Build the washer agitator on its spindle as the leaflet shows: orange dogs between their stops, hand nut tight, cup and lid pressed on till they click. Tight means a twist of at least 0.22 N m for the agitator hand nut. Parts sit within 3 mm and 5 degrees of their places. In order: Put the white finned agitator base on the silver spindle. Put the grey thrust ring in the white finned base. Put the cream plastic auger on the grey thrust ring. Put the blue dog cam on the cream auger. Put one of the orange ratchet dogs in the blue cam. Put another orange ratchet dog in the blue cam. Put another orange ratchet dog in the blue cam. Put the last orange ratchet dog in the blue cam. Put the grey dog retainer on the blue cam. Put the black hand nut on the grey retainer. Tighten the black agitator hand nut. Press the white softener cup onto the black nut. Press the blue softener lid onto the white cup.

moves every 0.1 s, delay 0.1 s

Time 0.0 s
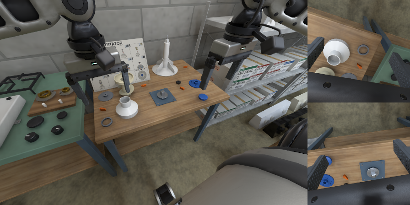C545 R553556327500600500410500455110e613525295 L467559314500600500411500455110e412512267

hold
R495490502500507500500
R486474506500518500500e489474511
R479462508500530500500e482465516
R477459508500539500500e480463514
R478465508500539500500e480465510
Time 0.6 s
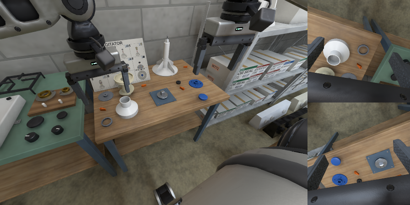C545 R546544329500600500401500487110e609516299 L467559314500600500411500455110e412512267

R479475508500533500500e481471508
R484487506500521500500e487481505
R493495503500509500500
hold
hold
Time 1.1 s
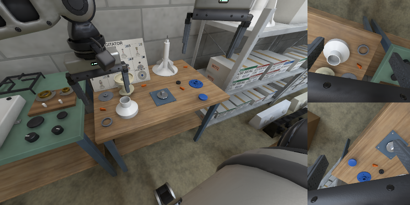C545 R539534332501600500404501529110e600503303 L467559314500600500411500455110e412512267

hold
L500500501
L499500503502501500500
L497500508505502500500
L495500514508503499500
L493500519511504499500
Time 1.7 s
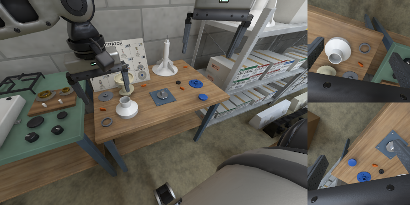C545 R539534332500600500404500528110e600503303 L466559315500600503410502456110e411512267

L491498524514506500500e492498494
L489496529518508501500e491496492
L487492534521510502500e489498491
L485488537523513504500e488499490
R500500500 L483483538526515506500e486499488
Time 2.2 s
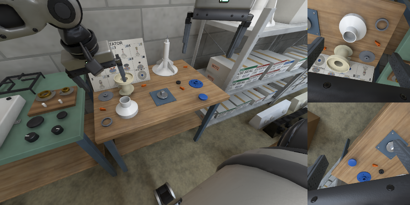C545 R539534332500600500404500528110e600503303 L461557329502595532405512471110e407511264

L483477537528517508500e485499487
L483471536530519511500e484499485
L485466533531521514500e483499483
L488461527532523518500e483500482
L491457519534525522500e482501480
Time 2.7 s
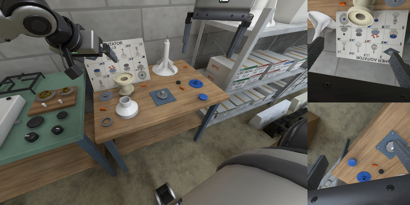C545 R539534332500600500404500528110e600503303 L452544349506567574400500509110e399511257

L496456510534526526500e482502479
L501458500533526527500e483501478
L505460492532525526500e484500477
L506464485530524525500e486498477
L509467478528524527500e488495476
